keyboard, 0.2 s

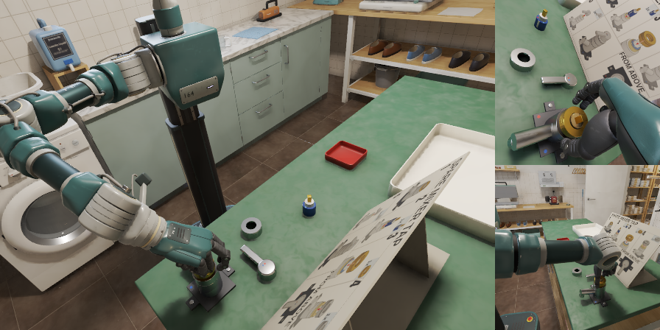R -157 512 339, 0 100 2, 100 0 3, 57, tips 15 11 124, 24 83 125, 6 82 126, -10 40 66, -21 40 59. Camera 602, -8 62 78, 99 12 0

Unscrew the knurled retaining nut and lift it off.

> x1 thumb 0 1 0 index 0 -1 0 middle 0 -1 0
